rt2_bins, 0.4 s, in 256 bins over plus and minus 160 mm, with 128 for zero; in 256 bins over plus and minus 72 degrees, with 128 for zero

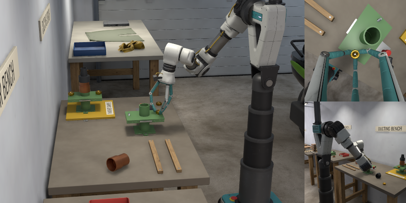R 488 -73 915, 21 -1 -98, 6 -100 3, 25, tips 0 -19 198, 17 9 199, -15 9 197. Camera 921 1996 1707, -18 -93 -33, -98 19 0

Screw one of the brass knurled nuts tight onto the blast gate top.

0 127 128 132 125 129 144 216 128 119 130 140 135 132 121 138 131
